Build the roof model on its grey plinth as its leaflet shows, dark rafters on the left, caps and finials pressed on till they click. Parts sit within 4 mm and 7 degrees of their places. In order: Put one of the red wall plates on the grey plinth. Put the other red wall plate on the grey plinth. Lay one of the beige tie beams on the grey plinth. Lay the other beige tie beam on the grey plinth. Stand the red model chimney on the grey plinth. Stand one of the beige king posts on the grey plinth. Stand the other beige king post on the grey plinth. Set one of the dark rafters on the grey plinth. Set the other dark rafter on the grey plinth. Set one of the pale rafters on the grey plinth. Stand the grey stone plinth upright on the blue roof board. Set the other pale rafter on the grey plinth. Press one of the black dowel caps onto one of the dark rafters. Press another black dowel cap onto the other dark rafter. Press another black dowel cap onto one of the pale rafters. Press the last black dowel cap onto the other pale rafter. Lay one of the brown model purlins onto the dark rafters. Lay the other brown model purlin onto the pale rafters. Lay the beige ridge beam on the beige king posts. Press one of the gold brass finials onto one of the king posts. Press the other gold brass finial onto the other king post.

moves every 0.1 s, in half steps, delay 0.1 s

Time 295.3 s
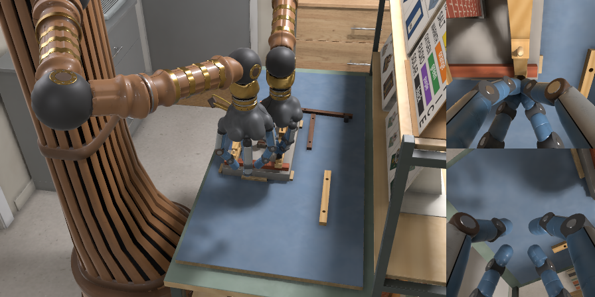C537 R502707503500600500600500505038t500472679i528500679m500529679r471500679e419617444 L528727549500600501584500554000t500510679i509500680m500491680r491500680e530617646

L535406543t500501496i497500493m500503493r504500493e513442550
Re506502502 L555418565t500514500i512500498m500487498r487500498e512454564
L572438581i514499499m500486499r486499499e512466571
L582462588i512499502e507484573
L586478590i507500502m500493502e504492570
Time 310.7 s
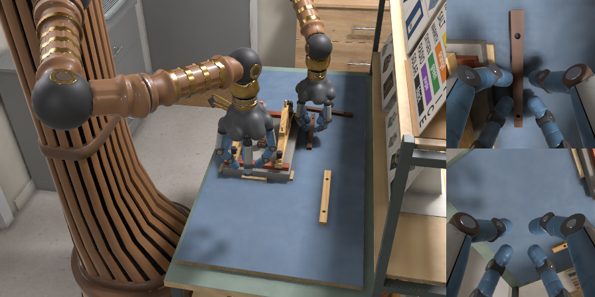C537 R502707503500600500600500505038t500472679i528500679m500529679r471500679e418617443 L561750603499600500584501555037t500528679i528500679m500472679r472500679e530626688

L499516502e498516489
L502512501
L504508501
L504506501
L504502501
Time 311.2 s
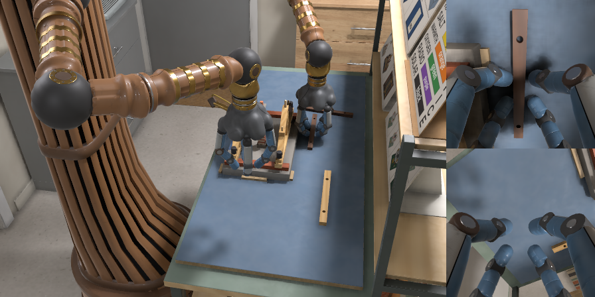C537 R502707503500600500600500505038t500472679i528500679m500529679r471500679e418616444 L562754603499600500584501555037t500528679i528500679m500472679r473500679e529629687

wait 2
Lt500498500i497500500m500503500r502500500
Lt500496500i495500500m500505500r505500500
Lt500495500
Lt500495500i494500500m500506500r505500500
L501502503501500498500t500495500i494500500m499507499r505500500
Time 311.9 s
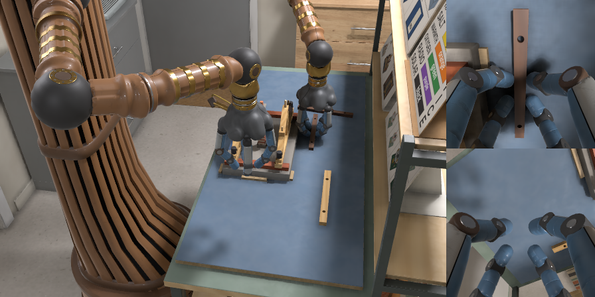C537 R502707503500600500600500505038t500472679i528500679m500529679r471500679e418616444 L562753603499600500584501555030t500523679i525500679m501474680r477500679e529629686

L500502504t500501500i499500500r505500500
Lt500501500m499508499r501500500
Lt500496499i494501498m500504498r504500498
Lt500492497i490501496m499508496r508499496
Lt500491496i488501495m499509495r510499495
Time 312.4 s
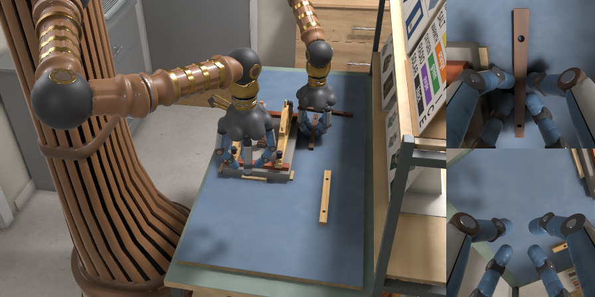C537 R502707503500600500600500505038t500472679i528500679m500529679r471500679e418616444 L562753603500600500584500555025t500521679i522499680m501477680r480501679e529629686

Li490502495
Lt500494497i490504495r508498496
Lr507497496
hold
hold
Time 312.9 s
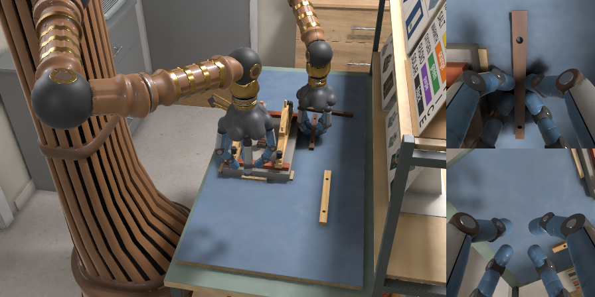C537 R502707503500600500600500505038t500472679i528500679m500529679r471500679e418616444 L562754603500600500584500555023t500520678i521498679m502478679r481502678e529629686

L499472502i491506495r507496496
L497442503500496500500
L490412503500476500500e506450517
L483398506500454500500e505436526
L476398506500440500500i490506495m496508496r506495497e502442524
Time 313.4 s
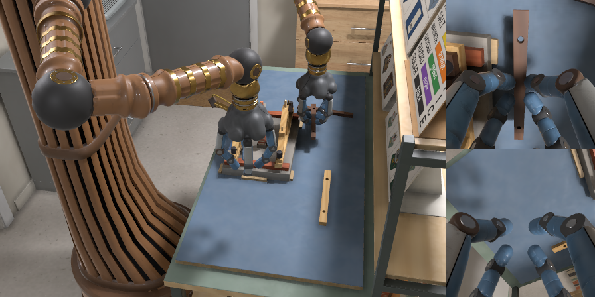C537 R502707503500600500600500505038t500472679i528500679m500529679r471500679e418617443 L560737603501600500573500569023t500520678i522498679m502478679r482501678e530618691

L474408507499434502500e498450527
L467420507499432502500e497454525
L458434510499430502500e496468522
L447444510499430502500e496470522
L434464516499432502500e493482523
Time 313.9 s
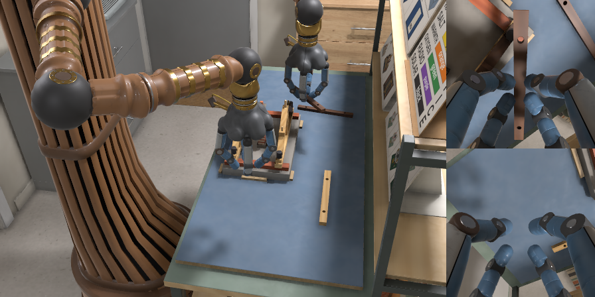C537 R502707503500600500600500505038t500472679i528500679m500529679r471500679e418616444 L551717605501600500516500599023t500520678i522499679m502478679r481501678e529605700

L423480516499432502500e493492523
L416490518499432502500e493496523
L412492518499436502500e494504521
L414494519499442502500i490506496m495507497r506494497e493508519
L437506515499458502500e496514509
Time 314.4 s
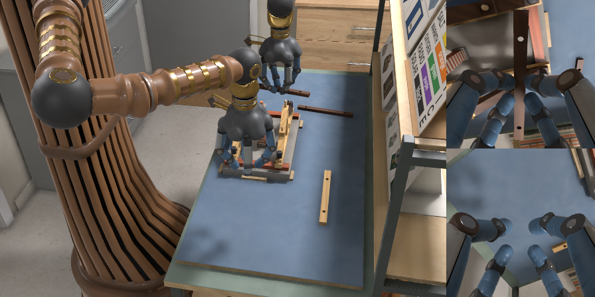C537 R502707503500600500600500505038t500472679i528500679m500529679r471500679e418616444 L529713609501600499457501590023t500520678i522499679m502478679r481501678e527604707

L460518511501474503500e499520504
L481512506e501516498
Le501506496
L499500502499500502500
hold
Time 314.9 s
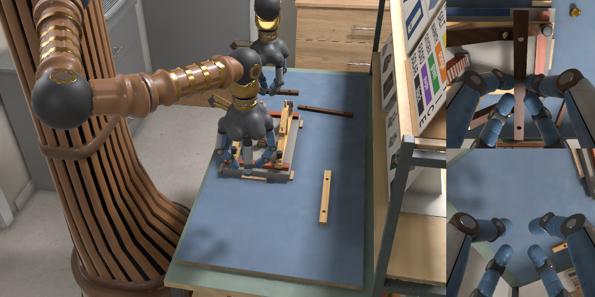C537 R502707503500600500600500505038t500472679i528500679m500529679r471500679e418616444 L523716610500600500446500584023t500520678i521498679m502478679r481501678e527606707

L497500501
L495502492499500502500
L494506483499498504500
L494508481
L495508485497498501500
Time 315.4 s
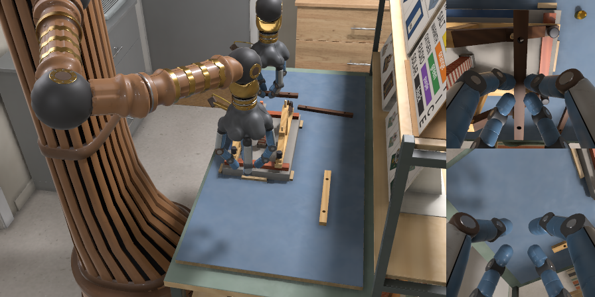C537 R502707503500600500600500505038t500472679i528500679m500529679r471500679e418616444 L523717607498600499445500584023t500520678i521498679m502478679r481501678e528608705

L496506492497498501500
L496506499
L497506503
L499506504
L499506502t501493497m494507497
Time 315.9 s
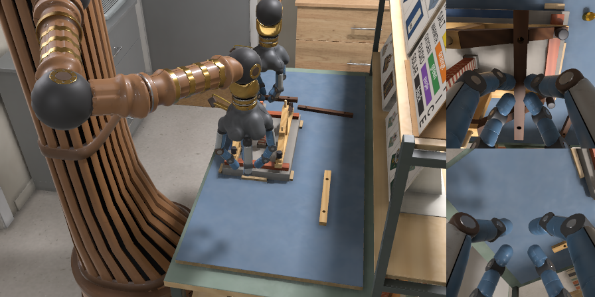C537 R502707503500600500600500505038t500472679i528500679m500529679r471500679e418616444 L522719606497600498445500583023t500520678i521498679m502478679r481501678e528611704

L497506501
L499504504
hold
hold
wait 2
L497504501
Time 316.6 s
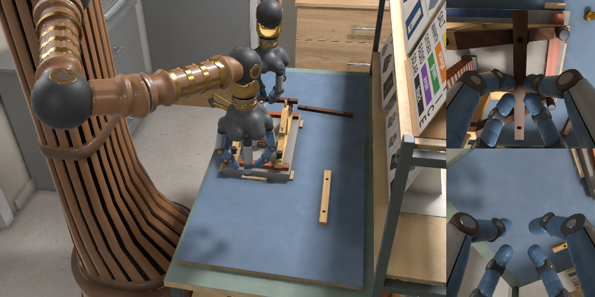C537 R502707503500600500600500505038t500472679i528500679m500529679r471500679e418616444 L522720606498600498445500583023t500520679i521498679m502478679r481501678e528611704

L497510501e503500493
L499510502e502500494
L499504502t501495497i493504496m496506497r505496497e501504498
L497502503t500498499i497502499m499502499r502499499
Lt500501500i501500500m500499500r499500500
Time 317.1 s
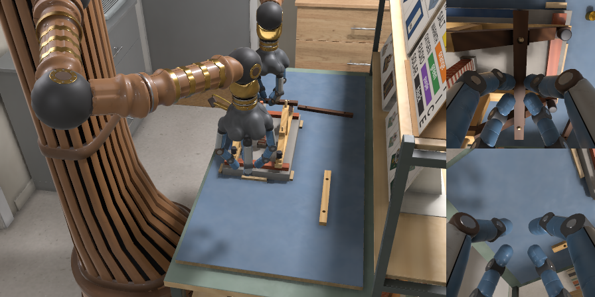C537 R502707503500600500600500505038t500472679i528500679m500529679r471500679e418617444 L522722606498600498445500583023t500520679i521498679m502478679r481501678e528612703

Lt500501500m500498500
Lt500502500i502501500m499498500r498499500
Lt500503500i503501500m499497500r497499500
Lt500506500i506501500m499494500r493499500
Lt500507500i506502500m499495500r492499501
Lt500504500i504502500m499497500r494500501
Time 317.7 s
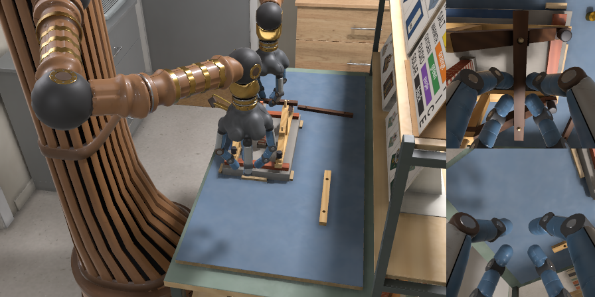C537 R502707503500600500600500505038t500472679i528500679m500529679r471500679e418616444 L522722606498600498445500583034t500526679i526498679m502472679r476501678e528612703

Li501501500m499500500
hold
hold
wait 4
L499476504
L504456508
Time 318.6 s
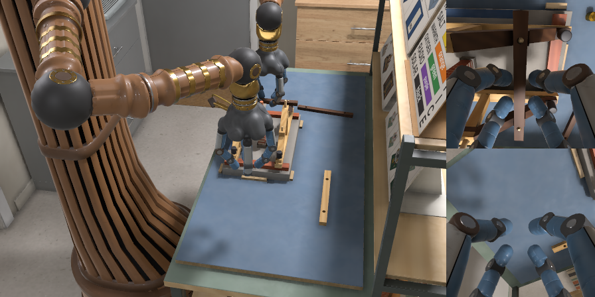C537 R502707503500600500600500505038t500472679i528500679m500529679r471500679e418617444 L522721606498600498445500583038t500528679i529500679m501471679r472501679e528611704

L533458521
L566478535500502500500e491478529
L586508543500504500500e492494522
L594536546501506498500
L596552547501506498500
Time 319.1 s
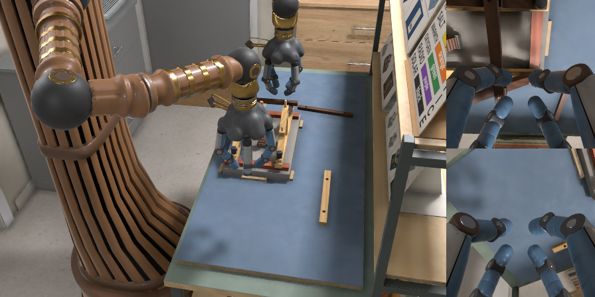C537 R502706503500600500600500505038t500472679i528500679m500529679r471500679e418616444 L540719614498600499447500585038t500528679i529500679m501471679r472501679e526608710

L595554548501506496500
L593552548501506496500e498530499
L591550547501506496500e500530494
L586548543501506496500e502532488
L577544540e500536489
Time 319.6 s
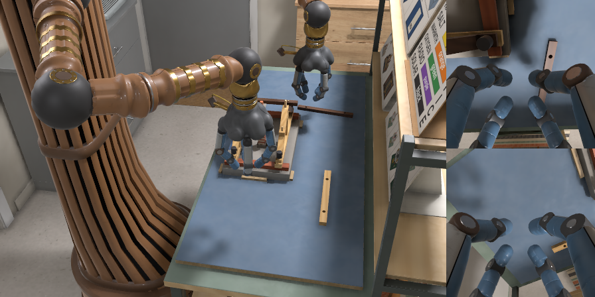C537 R502707503500600500600500505038t500472679i528500679m500529679r471500679e418617443 L566733627498600500452499588038t500528679i529500679m501471679r472501679e525616711

L557532530500502496500e500530489
L535522520500502496500e502518488
L515510510e504508489
Le503506493
hold
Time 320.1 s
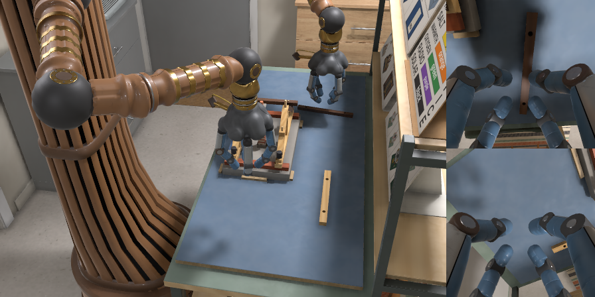C537 R502707503500600500600500505038t500472679i528500679m500529679r471500679e418616443 L575738631500600500453500589038t500528679i529500679m501471679r472501679e525620710

hold
L497500501500500500500
hold
L500510504500502500500
L503528510
L502546511500502500500
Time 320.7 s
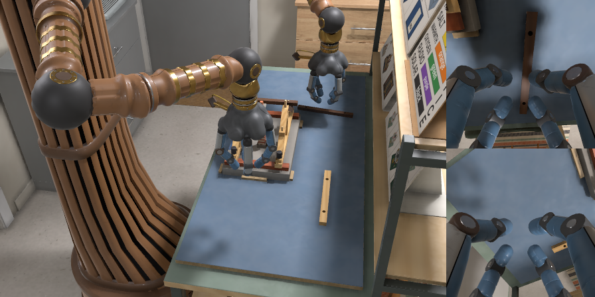C537 R502707503500600500600500505038t500472679i528500679m500529679r471500679e418616444 L575740631500600500454500589038t500528679i529500679m501471679r472501679e525622709

L503556510500502500500
L502554507e499536480
L500540504
L497524501
hold
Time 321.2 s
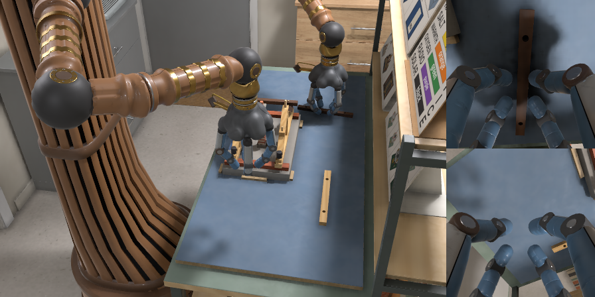C537 R502707503500600500600500505038t500472679i528500679m500529679r471500679e418616444 L576753633499600500455500589038t500528679i529500679m501471679r472501679e524629707

Lt500497500i497500500m500503500r503499500
Lt500495500i495500500m500505500r505499500
Lt500495500i494500500
Lt500495500i494500500m500506500r506499500
Lt500500499i493500500m500501500r506500500
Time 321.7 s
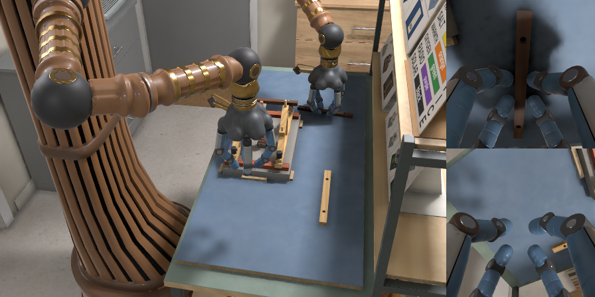C537 R502707503500600500600500505038t500472679i528500679m500529679r471500679e418616444 L576753633500600500455500589029t500524679i526500680m500475679r475500679e524630707

Li493500499r506500499
Lt500497499i495500498m499504498r503500498
Lt500493498i492500495m499509496r506500496
Lt500492498i489500494m499512495r509500495
Lm499510495
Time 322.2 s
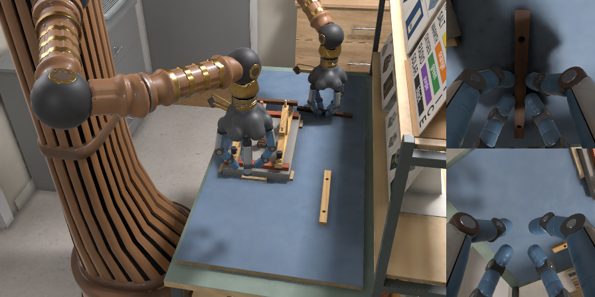C537 R502707503500600500600500505038t500472679i528500679m500529679r471500679e418616444 L576754632499600500455500589024t500521678i523500679m501478679r479501678e524630707

Lr508498496
Li492503496m496506497r507497496
Lt500495498i493505497r507496497
L499496504i493506497
L499474502
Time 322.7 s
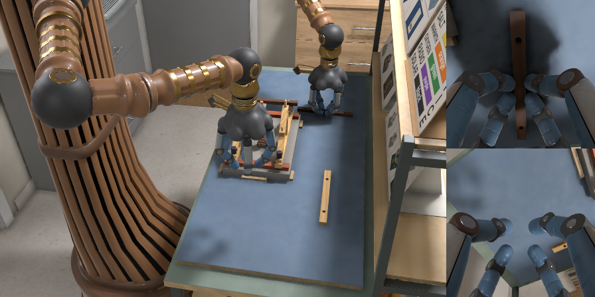C537 R502707503500600500600500505038t500472679i528500679m500529679r471500679e418616444 L576754633500600500455500589021t500520678i521497678m503480678r480502678e524630707

L496446499t500495497i493507497m495506497r507495496
L489412494e505446515
L482390485e509430510
L477378476499498502500t500494497m494506497r506494497e505430508
L470378472e506432502
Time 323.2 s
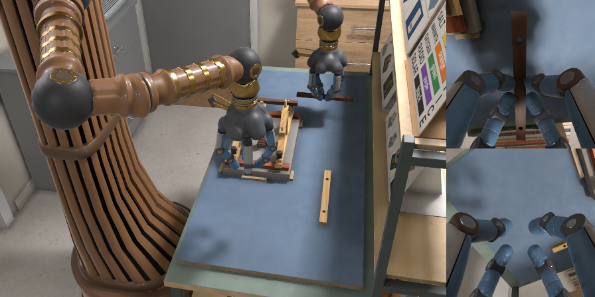C537 R502707503500600500600500504038t500472679i528500679m500529679r471500679e418616443 L573730629500600500455500589021t500521678i521498678m503480678r481502678e525615712

L469378469e506428496
Re509502504 L465382463499498502500e503436493
L457384454e503436486
L444402445501498503500e508450473
L430422429501498503500m493506497e512458457
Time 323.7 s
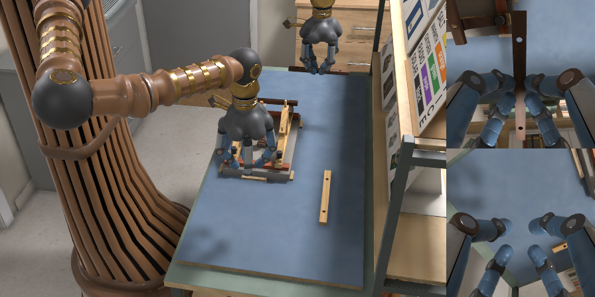C537 R502707503500600500600500505038t500472679i528500679m500529679r471500679e418617443 L562700618500600500453500588021t500520678i521498678m503480678r480501678e525596711

L422442417499498502500e516470446
L414470410499498502500e519492437
L414484406499498502500e522498425
L411498407499498502500e521506416
L411500407e518508411
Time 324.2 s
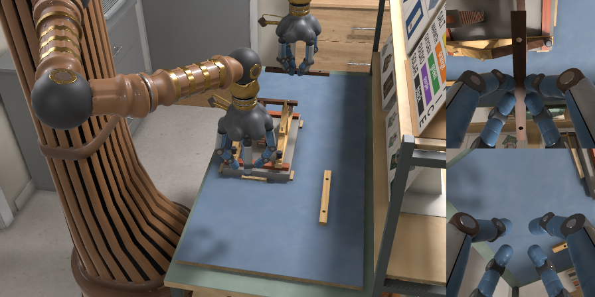C537 R502707503500600500600500505038t500472679i528500679m500529679r471500679e418617444 L540692593500600500451500587021t500520678i521498678m502480678r480501678e530591693

L410508409498498499500e516514412
L412516411e512520404
L415532415499498502500e509532401
L423548422e505542406
L443572442497498501500e502554426
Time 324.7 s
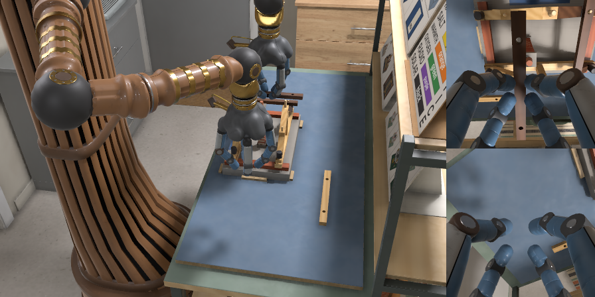C537 R502707503500600500600500505038t500472679i528500679m500529679r471500679e418616444 L517699569499600500449499586021t500520678i521498678m502480678r480501678e533597667

Re506504502 L463586467e500560449
L482574487e499550470
L494552500
L500526504
hold
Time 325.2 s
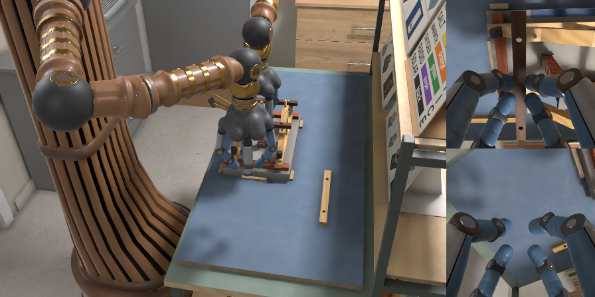C537 R502707503500600500600500505038t500472679i528500679m500529679r471500679e418617444 L513716564499600499449500586021t500520678i521498678m502480678r480501678e533607659

hold
hold
L501502515
L503506527500498500500
L505508527
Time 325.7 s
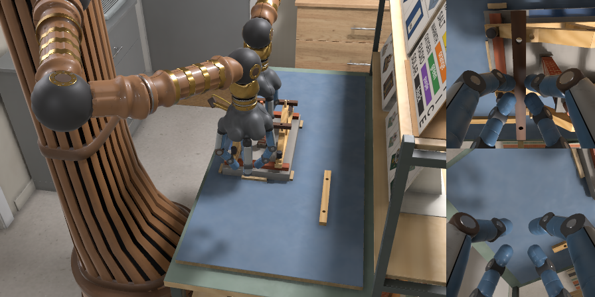C537 R502707503500600500600500504038t500472679i528500679m500529679r471500679e418617444 L513717566499600499448500586021t500520678i521498678m502480678r480501678e533608662

L502506522
L500504513
L498504506
L497506501
L497506501
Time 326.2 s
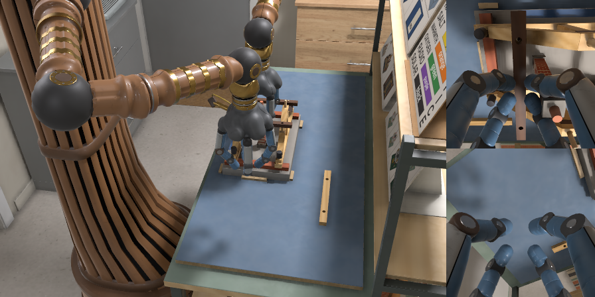C537 R502707503500600500600500505038t500472679i528500679m500529679r471500679e418617444 L514719569499600499448500585021t500520678i521498678m502480678r480501678e533609664

L499506502
L499508504
hold
hold
hold
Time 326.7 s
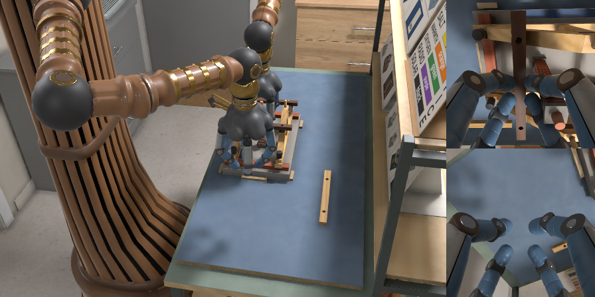C537 R502707503500600500600500505038t500472679i528500679m500529679r471500679e418617444 L514720569499600499448500585021t500520678i521498678m502480678r480501678e533610664

L497504501
L499510502e499504491
L499510504
L499504504t500495498i495504498m496505498r504496498
Lt500498499i498502499m498502499r502498499
Lt500501500i501500500m500499500r499500500
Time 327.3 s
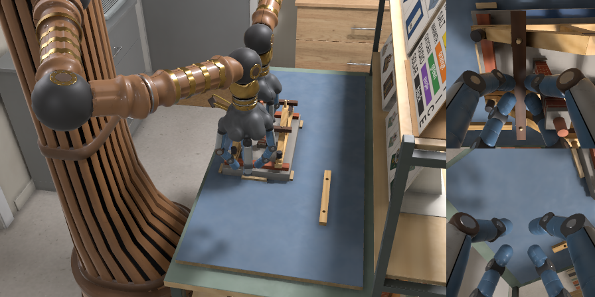C537 R502707503500600500600500505038t500472679i528500679m500529679r471500679e418617444 L514722569499600499448500585021t500520678i521497679m503480678r480502678e533611663

Lt500502500m500499500r499500500
Lt500502500i502501500m499498500r498500500
Lt500503500i503501500m499497500r497499500
Lt500505500i506502500m499494500r494499500
Lt500505500i506502500m498494500r494498500
Li504502500
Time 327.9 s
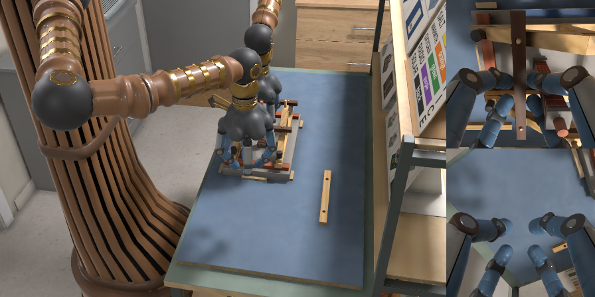C537 R502707503500600500600500505038t500472679i528500679m500529679r471500679e418617444 L514722569499600499448500585033t500527678i527498678m502474678r474501678e533611663

Lm498498501r497499501
hold
hold
R518508513500508500500t500498500i503500500m500502500r498500500 L499474502
R541520526500516500500 L497444503t500498500i498501500m500503500r503500500
R566534540500526500500i502500500e581532528 L499414504t500499500i498501499m500503499r503500499e500450511
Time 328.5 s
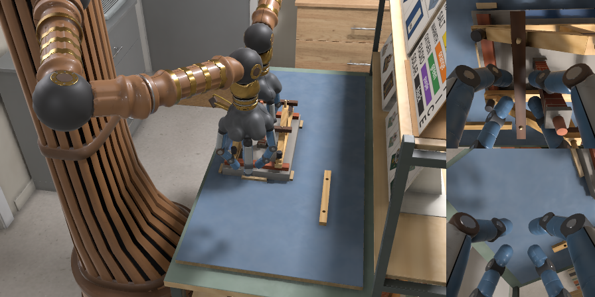C537 R505708505500600501600500500039t500471679i529500679m500529679r471500679e424619445 L514718569499600499448500585037t500528678i528499679m500472679r472500679e533608665

R582542550498538499500 L499394504t500493497i488500495m500512495r512500495e500432513
R592546556498546499500 L499382508t500497500i497500500m500503500r503500500e497430518
R595550559498552499500 L497378518t500495498i493500497m500508497r507500497e495434526
R596550557499558497500 L496384539t500502502i504500503m500497503r497500503e491430546
R596550557499558497500 L494402562t500499500i497500499m500503499r503500499
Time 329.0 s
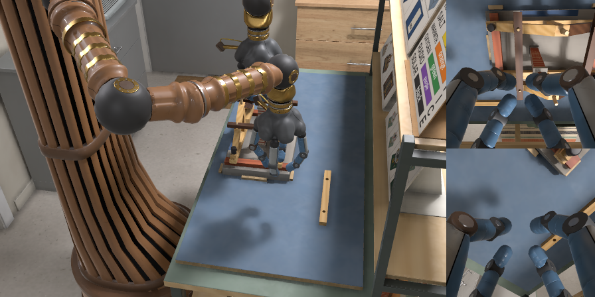C537 R529721518498600500592502461041t500470679i531500679m500530679r470500679e450632459 L514689571500600499448501585023t500522677i521500676m500480677r480500676e532588673

R596548557499556497500 L492450589t500492496i489500494m500512494r512500494
R595548559500554496500e581544580 L493500610t500499500i499500500m500501500r501500500e486494599
R592548556500548496500e575536579 L493532621t500503502i505500503m500494503r494500503e484506605
R582542548500538496500e567530578 L494542619502498501500e480514606
R561530536499526497500 L492546619e474518603
